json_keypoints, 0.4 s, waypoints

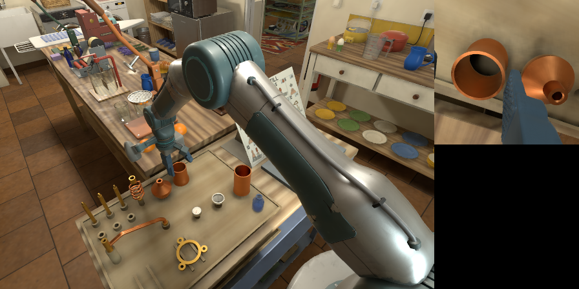R 691 -94 84, -1 0 -100, 4 100 0, 71. Base. Camera 148 234 738, 52 -55 -66, -74 -67 -3
{"arm": {"points": [691.7, -93.3, 204.4, 689.3, -139.1, 84.5, 693.0, -47.9, 84.4]}, "base": [0.0, 0.0, 0.000]}

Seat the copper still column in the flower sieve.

{"arm": {"points": [691.4, -95.7, 185.9, 689.3, -141.4, 65.9, 693.0, -50.3, 65.8]}, "base": [0.0, -0.2, 0.000]}
